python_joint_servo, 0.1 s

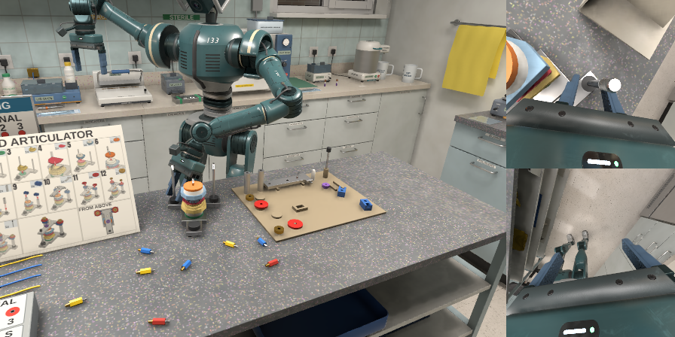R joints -23 123 37 114 -58 86 -140, 375 -300 341, 0 0 -100, 0 -100 0, 110. L joints 65 42 -86 89 -126 51 35, 575 174 42, 47 -19 -86, -37 -93 0, 41. Torso joints 502. Base. Camera 1385 765 600, -84 -35 -43, -40 92 3
right.servo_j([-0.398, 2.154, 0.651, 1.988, -1.012, 1.509, -2.442])
right.gripper.move(0.110)
left.servo_j([1.130, 0.729, -1.496, 1.561, -2.203, 0.892, 0.618])
left.gripper.move(0.041)
torso.move(0.502)
base.move(0.000, 0.000, 0.000)

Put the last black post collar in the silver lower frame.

left.servo_j([1.220, 0.768, -1.447, 1.647, -2.121, 1.007, 0.599])
left.gripper.move(0.035)
